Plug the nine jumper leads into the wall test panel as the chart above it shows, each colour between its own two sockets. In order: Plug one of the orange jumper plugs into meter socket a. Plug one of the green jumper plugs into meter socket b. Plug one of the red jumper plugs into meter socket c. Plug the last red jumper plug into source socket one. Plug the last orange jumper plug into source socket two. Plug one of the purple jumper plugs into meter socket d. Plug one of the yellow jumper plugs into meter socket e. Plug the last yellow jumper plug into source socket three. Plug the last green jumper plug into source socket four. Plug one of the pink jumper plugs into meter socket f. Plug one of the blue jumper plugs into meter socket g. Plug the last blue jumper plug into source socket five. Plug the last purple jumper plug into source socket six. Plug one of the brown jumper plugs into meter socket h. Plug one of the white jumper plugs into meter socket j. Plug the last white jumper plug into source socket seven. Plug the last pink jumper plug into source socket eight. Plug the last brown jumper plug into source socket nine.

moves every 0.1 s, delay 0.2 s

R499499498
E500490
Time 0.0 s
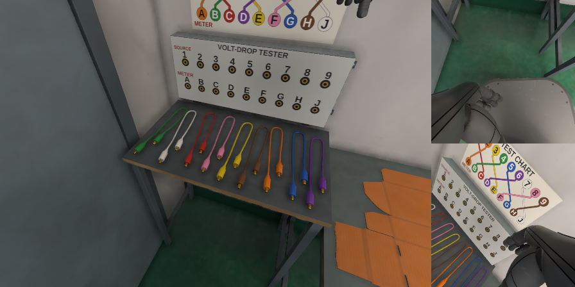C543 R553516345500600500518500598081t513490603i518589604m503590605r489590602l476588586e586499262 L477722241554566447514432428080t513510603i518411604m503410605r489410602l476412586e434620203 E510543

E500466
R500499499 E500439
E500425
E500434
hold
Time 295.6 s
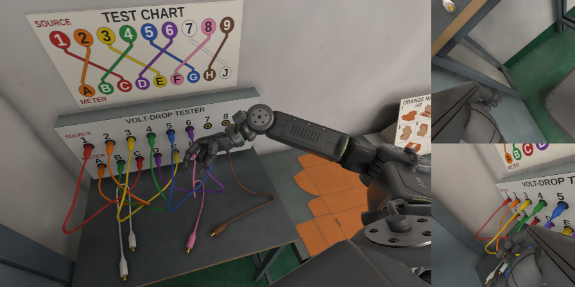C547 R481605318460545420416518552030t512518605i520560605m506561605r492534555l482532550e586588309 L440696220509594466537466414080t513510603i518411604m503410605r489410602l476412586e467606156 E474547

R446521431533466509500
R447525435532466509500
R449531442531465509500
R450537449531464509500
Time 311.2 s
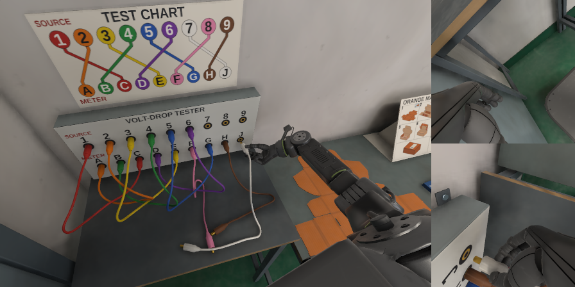C547 R528650380403492522491600499013t514527604i519552605m506553604r491536547l482535543e580605299 L440695220509594466537466414080t513510603i518411604m503410605r489410602l476412586e467606156 E474547

R497499506
R497499506500501500500
R497499506
R497499506
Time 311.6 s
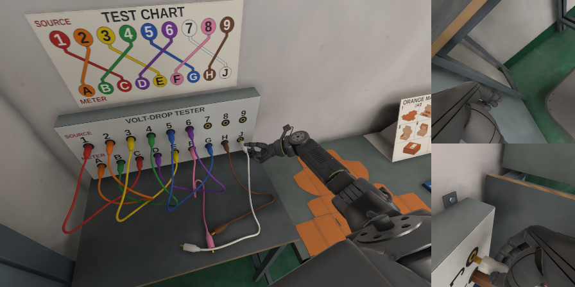C547 R528650382403491524491600500013t514527604i519552605m506553604r491536547l482535543e578605300 L440695220509594466537466414080t513510603i518411604m503410605r489410602l476412586e467606156 E474547

R498498505
hold
Rt502520493i499491497m499490496
Rt503523491i499490496m499489495
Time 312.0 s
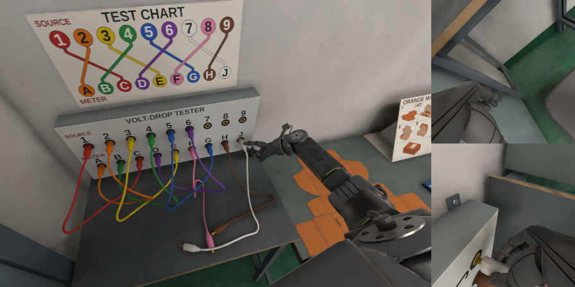C547 R527650384403491524491600500013t513527604i519552605m506553604r491536547l482535543e577605301 L440695220509594467537466414080t513510603i518411604m503410605r489410602l476412586e467606157 E474547

R498499501t503525489i499489495m499487494
Ri499489496
Rt504529486i498487495m499485493
R498499505t506535481i498484493m499482490
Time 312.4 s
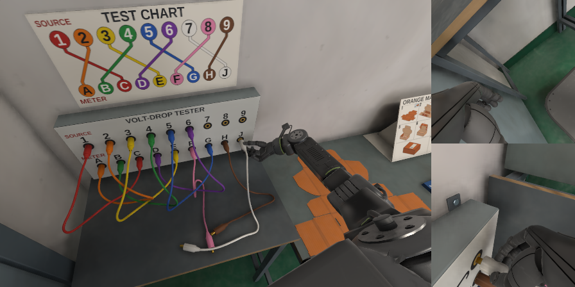C547 R527650384403491524491600500013t513527604i520551604m505553604r491536547l482535543e576605302 L440695220509594467537466414080t513510603i518411604m503410605r489410602l476412586e467606156 E474547

R497499509t506536480i497483493m499481490
R496499512i497482493m500480490
R495499513
R494498514
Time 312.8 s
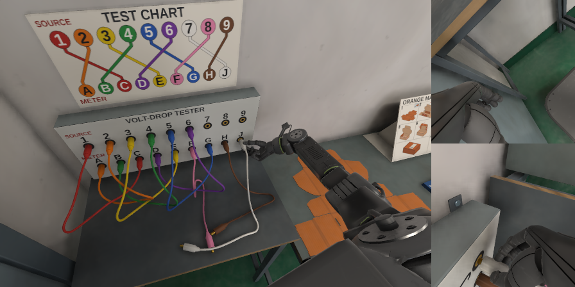C547 R527650386403491524491600500012t512528604i517551604m506553604r491536547l482535543e574604304 L440695220509594467537466414080t513510603i518411604m503410605r489410602l476412586e467606157 E474547

R493498514t509536479
R493498515
R492498514t509536479i501482492m503482491
R493499512
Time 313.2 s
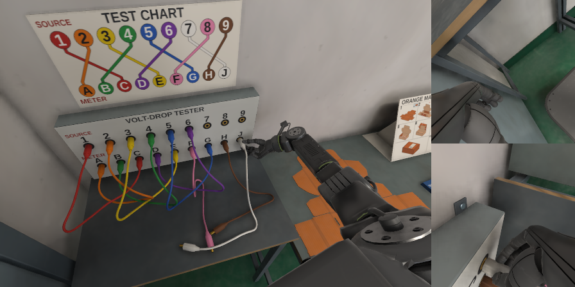C547 R526650389403491524491600500012t509528604i516551605m501553604r491536547l482535543e571603308 L440695221509594467537466414080t513510603i518411604m503410605r489410602l476412586e467606158 E474547

R494499510
R496499506
R497499501
R498499497t509535481i500483493
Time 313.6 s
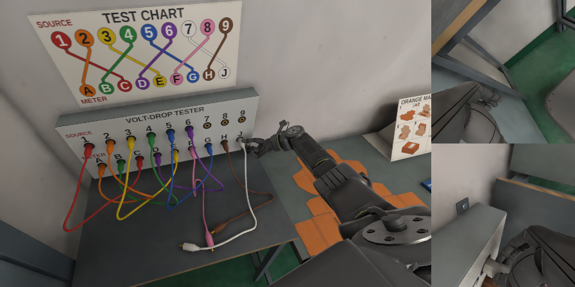C547 R526650390403491524491600499012t508528603i517551604m505553605r491536547l482535543e569603310 L440695221509594467537466414080t513510603i518411604m503410605r489410602l476412586e466606158 E474547

R499499494
R499499494
Rt507534481i498484493m498483491
Rt506533483m498483492
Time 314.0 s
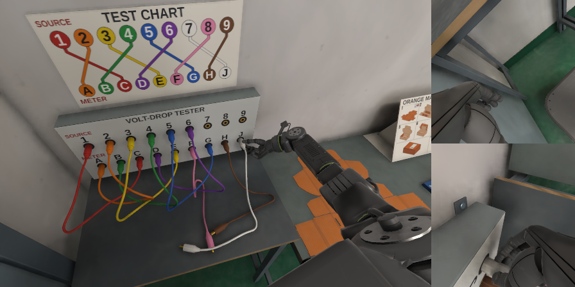C547 R527650387404491525491600500012t511527604i519550605m506553605r491536547l482535543e574604304 L440695220509594466537466414080t513510603i518411604m503410605r489410602l476412586e467606156 E474547

Rt505532483i499485494m499484492
hold
hold
Rt503526488i498488495m499487494
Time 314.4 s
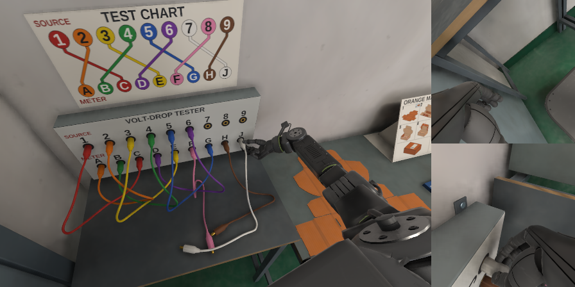C547 R527650386404491525491600500012t511528604i520551605m505553605r491536547l482535543e574604303 L440695220509594466537466414080t513510603i518411604m503410605r489410602l476412586e467606156 E474547

Rt500509497i498496498m499495498
Rt499499500i499500500m499500500
Rt499499500i499501500m500501500
Rt500499500i500502500m500502500
Rt500499500i500502500m500502500
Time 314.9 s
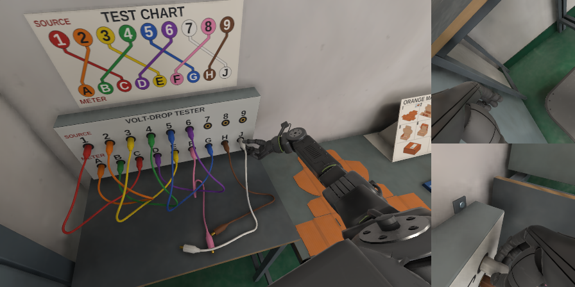C547 R527650386404491525491600500016t511525604i520552605m505555606r491536547l482535543e574604303 L440695220509594466537466414080t513510603i518411604m503410605r489410602l476412586e467606156 E474547

Rt500494500i500506500m500505500r500499501l500500501
Rt500491500i500508500m500506500l501498502
Rt501494500i500506500m500503499r500498505l500498504
Rt501498500i500502500r500499503l500499503
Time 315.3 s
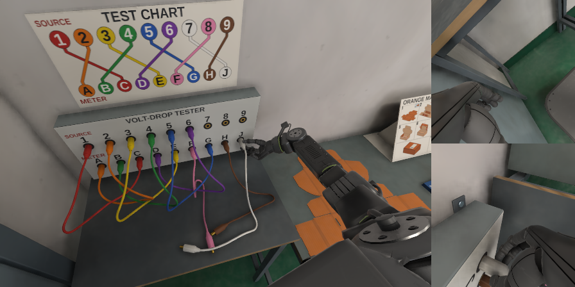C547 R527650386403491525491600500026t511520604i520558605m505560606r491536548l482534544e574604303 L440695220509594466537466414080t513510603i518411604m503410605r489410602l476412586e467606156 E474547

R501499499m500499500r500499506
R507500499l501500501
R517499499r500500504l501500501
R532495501503499498500l500500501
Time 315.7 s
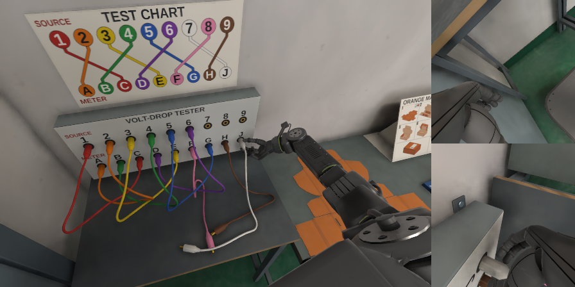C547 R527650386403491525491600500030t512518604i520560605m505560605r491534554l482533547e575604303 L440695220509594466537466414080t513510603i518411604m503410605r489410602l476412586e467606156 E474547

R544488502507498496500r500500501l500500501
R551477501516494489500l500500501
R551467497524490483500l500500501e544478485
R541462483530486477500l500500501
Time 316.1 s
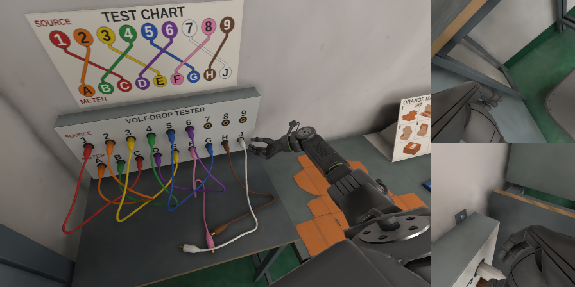C547 R539648386403493522495600506029t512518604i520560605m505560605r491534555l482533548e579601303 L440695220509594466537466414080t513510603i518411604m503410605r489410602l476412586e467606156 E474547

R527463466532483474500l501500501
R509468448532480473500l501500501
R495474435531478473500
R481482425530477473500l500500501
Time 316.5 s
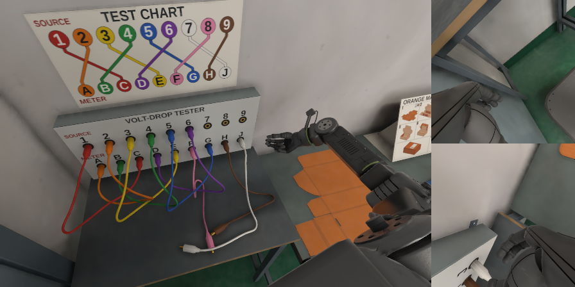C547 R550638379401515509517591538029t512518604i520560605m505560605r491534555l482533549e597593292 L440695220509594466537466414080t513510603i518411604m503410605r489410602l476412586e467606156 E474547

R471490419529477474500e541452457
R463498416528477475500e529466459
R459502415526478477500e517490456
R458505416525480478500e507513449
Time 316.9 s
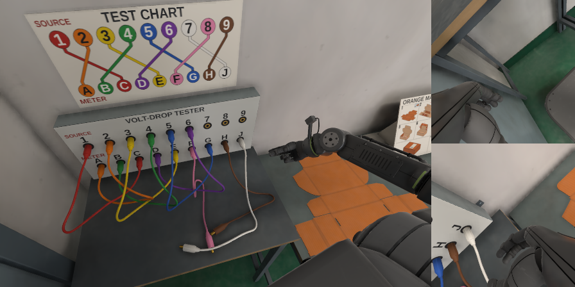C547 R544635356410543496529567568029t512518604i520560605m505560605r491534555l482533550e612578279 L440695220509594467537466414080t513510603i518411604m503410605r489410602l476412586e467606156 E474547

R457508418524481479500e498532443
R455511422524483479500e488544443
R450515426524483478500e477552446
R444519432524484476500e465559451
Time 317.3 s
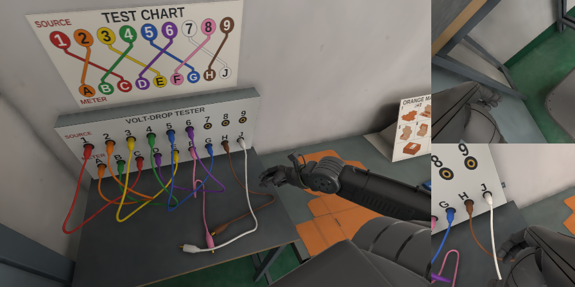C547 R532639330425565492525540588029t512518604i520560605m505560605r491534555l482533550e613585262 L440696220509594467537466414080t513510603i518411604m503410605r489410602l476412586e467606157 E474547

R438521438524484476500e453563454
R433525445521486478500e442563458
R430527452518489482500e435559461
R430528461512492488500
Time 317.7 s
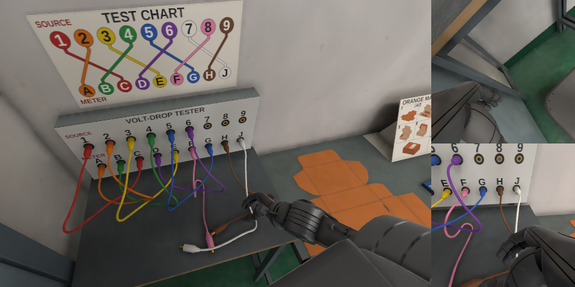C547 R516647310445583499516511598029t512518604i520560605m505560605r491534555l482533550e600604247 L440696220509594467537466414080t513510603i518411604m503410605r489410602l476412586e467606157 E474547

R433528468
R442525477
R453521484
R470514491
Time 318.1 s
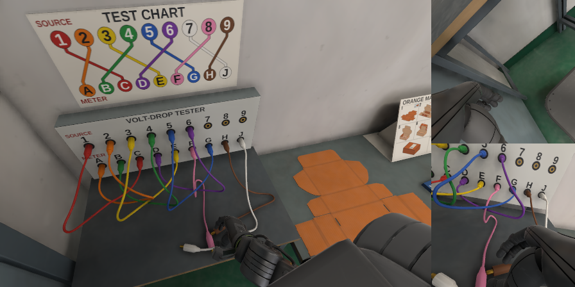C547 R496656299454589505510500600029t512518604i520560605m505560605r491534555l482533550e581618238 L440695220509594467537466414080t513510603i518411604m503410605r489410602l476412586e467606157 E474547

R484508496
hold
hold
hold
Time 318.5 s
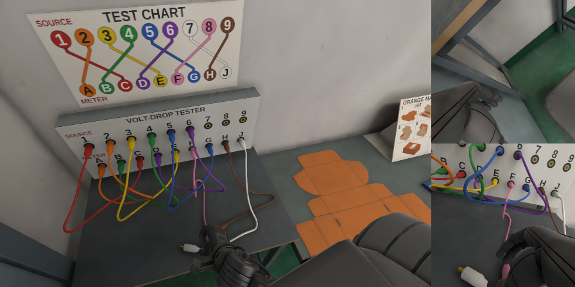C547 R488660297454588505509500600029t512518604i520560605m505560605r491534555l482533550e574621236 L440695220509594467537466414080t513510603i518411604m503410605r489410602l476412586e467606157 E474547

hold
hold
R500501501
R500501502
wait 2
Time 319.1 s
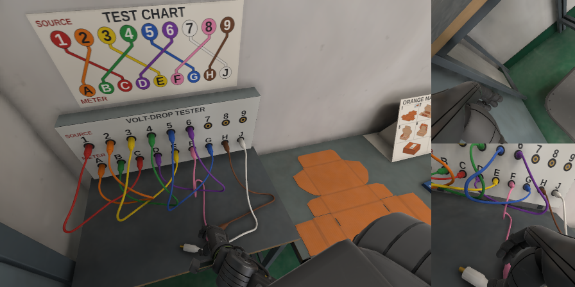C547 R488660297453588505509500600029t512518604i520560605m505560605r491534555l482533550e574621236 L440695220509594467537466414080t513510603i518411604m503410605r489410602l476412586e467606157 E474547

hold
hold
R495509500500503498500
R490517500499505496500e481507499
R484525500499506495500e476510504
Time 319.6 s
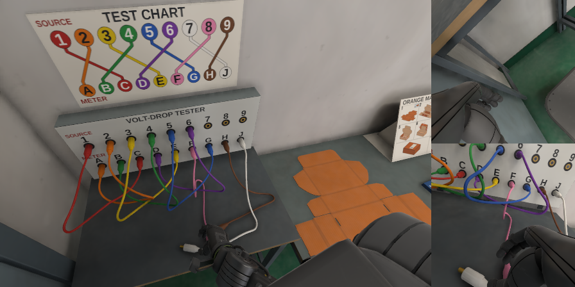C547 R488660297454588505510500600029t512518604i520560605m505560605r491534555l482533550e573621236 L440695220509594467537466414080t513510603i518411604m503410605r489410602l476412586e467606157 E474547

R481529501499506495500e477511512
R483529502e480509513
R486527503e486508516
R490521502500501499500e492506516
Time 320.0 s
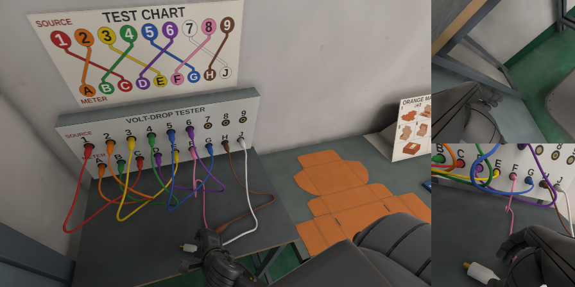C547 R483669298459591507516500599029t512518604i520560605m505560605r491534555l482533550e566625238 L440696220509594467537466414080t513510603i518411604m503410605r489410602l476412586e467606157 E474547

R493516501e496504515
R496510501e498502511
hold
hold
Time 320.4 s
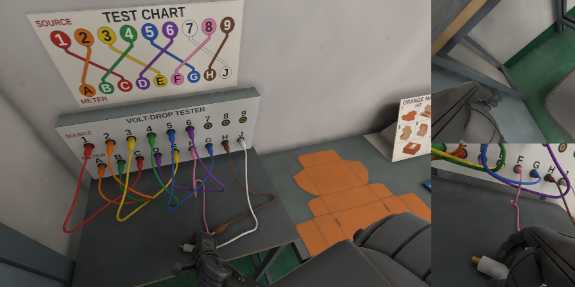C547 R480675298459591507517500599029t512518604i520560605m505560605r491534555l482533550e564626242 L440696220509594467537466414080t513510603i518411604m503410605r489410602l476412586e467606157 E474547

Rm500501500
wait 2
Rt500505500i500496500m500495500
Rt500511500i500490500m500490500
R500500500i500490500
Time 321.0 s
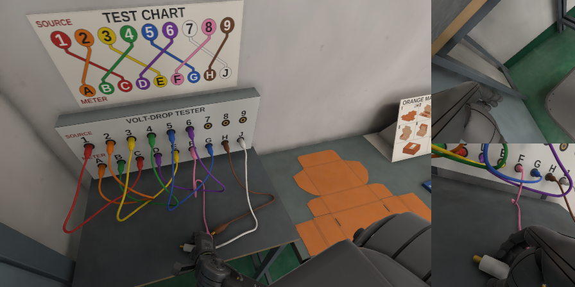C547 R480675298459591507517500599028t512519604i520559605m505559605r491534555l482533550e564626243 L440696220509594467537466414080t513510603i518411604m503410605r489410602l476412586e467606157 E474547

Rt501504499i500499500m500499500
Rt501508497i499499499m500499499r500500498l501500498
Rt502512496i499497498m500497498
Rt501508498m500497499r500500497
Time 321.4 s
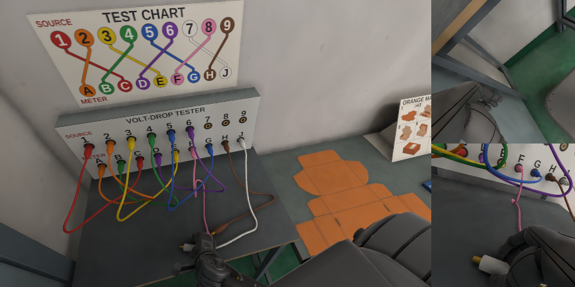C547 R480675298459591507517500599016t512525604i520555605m505554605r491534555l482533550e564626243 L440696220509594467537466414080t513510603i518411604m503410605r489410602l476412586e467606157 E474547

Ri500495499m500496499l501500498
Rr500500498
Rr500500498l500500498
Rt501508498i499495499r500500498l500500498
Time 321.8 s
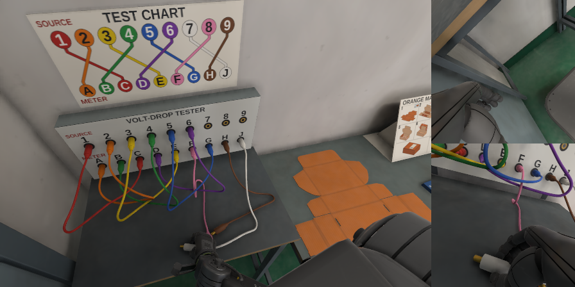C547 R480675298459591507517500599015t513526604i520554605m506553605r492534552l483533547e564626243 L440696220509594467537466414080t513510603i518411604m503410605r489410602l476412586e467606157 E474547

R500498500
R500494500t501509498m499496499r500500498l500500498
R500489500
R500482501
R500477501r500501498l500501499
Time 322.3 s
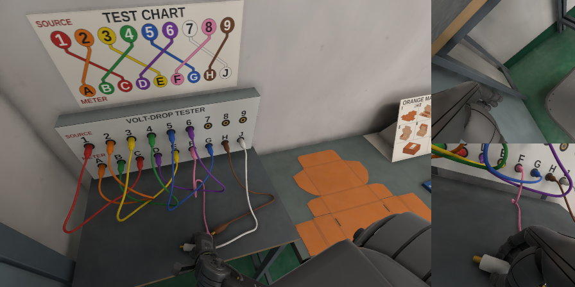C547 R480674298459591507517500599015t512526604i520554605m505553605r492533550l482533545e564626243 L440696220509594467537466414080t513510603i518411604m503410605r489410602l476412586e467606157 E474547

R500478500
R500484500
hold
hold
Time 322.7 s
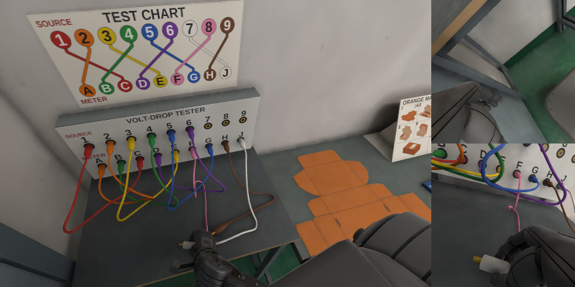C547 R480668298459591507517500599014t512527604i520554605m505553605r492534548l482534543e564626242 L440696220509594467537466414080t513510603i518411604m503410605r489410602l476412586e467606157 E474547

hold
hold
R509492505498502504500t501510497i499494498m500494497r500501499l500501500
R520484510495504509500t502515495i499491497m500492496e523494504
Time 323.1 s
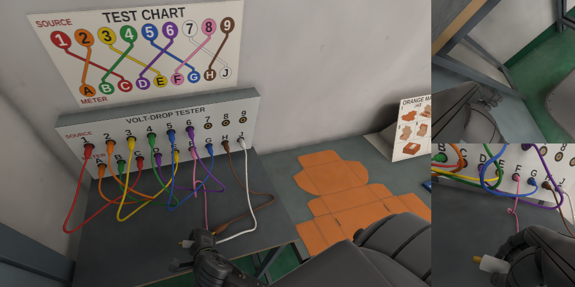C547 R480667298459591507517500599014t512527604i520554605m505553605r492534548l482534543e564626242 L440696220509594467537466414080t513510603i518411604m503410605r489410602l476412586e467606157 E474547

R535473516491508516500t502516494e540487506
R547465520488510521500t502517494i499491497m500492497r500501500e553479508
R558458523485512525500e564469508
R564455523484513527500t503519493i498489497m500490496e572458508
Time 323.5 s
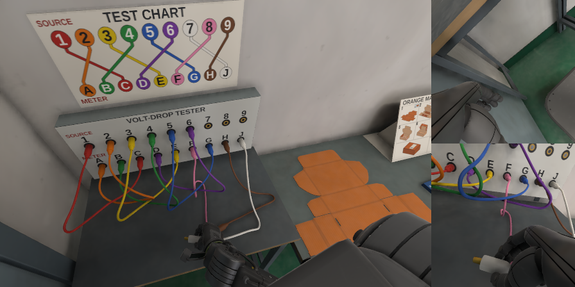C547 R488660302448585503522510597013t512527604i520553605m505552604r492535547l482535543e574623244 L441696220509594467537466414080t513510603i518411604m503410605r489410602l476412586e468606157 E474547

R568455521482514528500t504521492i498488496m499489495e576445507
R570456518481515528500t504524490i498487495m499488494e576433505
R570458516480515528500l500500499e571421503
R567459515479516528500m500489495e563414503
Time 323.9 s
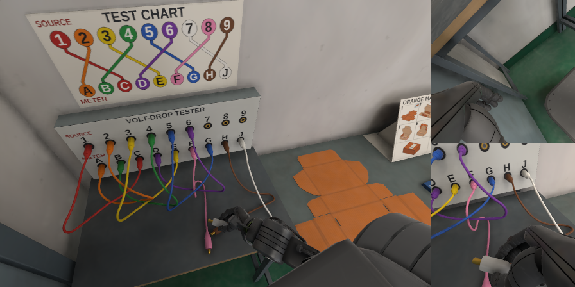C547 R508646308426567498530535589013t511527604i520553605m505552604r492536547l482535543e596608246 L440696220509594467537466414080t513510603i518411604m503410605r489410602l476412586e467606157 E474547

R559458519478516527500i498488496e548421504
R548457525478517527500e531439502
R532453535477518526500e514471502
R516449544477518525500e499504507
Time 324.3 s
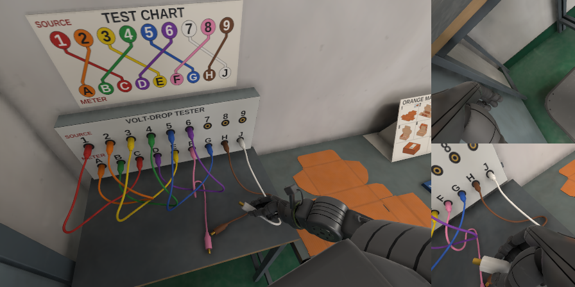C547 R527633313409542499528563572012t511528604i520553605m505552605r492536547l481535542e613584247 L440696220509594467537466414080t513510603i518411604m503410605r489410602l476412586e467606157 E474547

R498448551477517522500e492523525
R483448555478515521500
R470453558478515519500
R462460559478515518500
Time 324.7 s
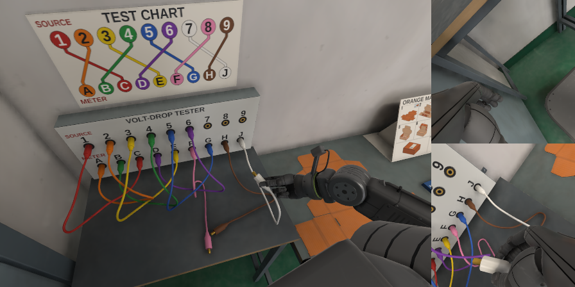C547 R529617328402520509521584549012t511528604i520553605m505552605r492536547l481535542e613586253 L440696220509594467537466414080t513510603i518411604m503410605r489410602l476412586e467606157 E474547

R455475557476516517500
R451491554474518517500t506523490i498487495
R450514548472520516500
R451532543472521514500
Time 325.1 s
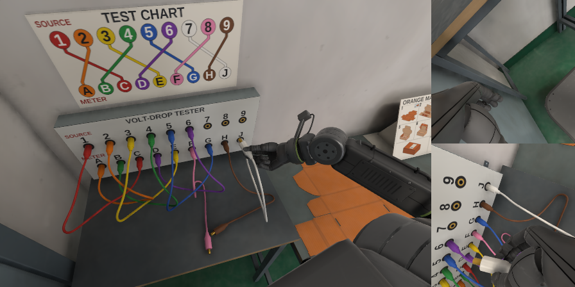C547 R516607346402504521509597524012t511528604i520553605m505552605r492536547l481535542e609585277 L440696220509594467537466414080t513510603i518411604m503410605r489410602l476412586e467606156 E474547

R454541539474518512500
R458541538478515509500
R465534535485509505500
R472526531t503525490m499488495
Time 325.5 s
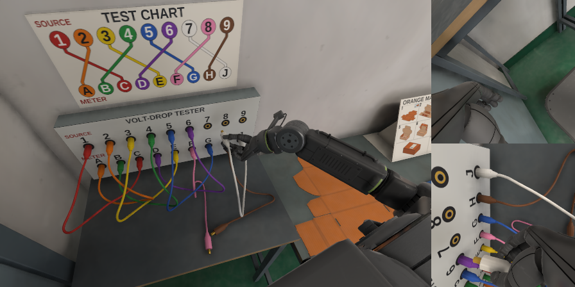C547 R503617360408499540496600495012t513528604i519554605m505552605r492536547l481535542e596596290 L440696220509594467537466414080t513510603i518411604m503410605r489410602l476412586e467606156 E474547

R482517521
R490509511499501500500
hold
Rt503522491i499488496m501490495
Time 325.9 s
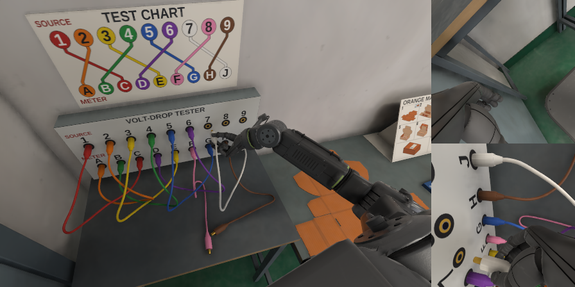C547 R497623368410500544494599488012t512528604i519554605m504552605r492536547l481535542e586603295 L440696220509594466537466414080t513510603i518411604m503410605r489410602l476412586e467606156 E474547

Rt503517493i499490497m501492496
hold
Rm499491496
hold
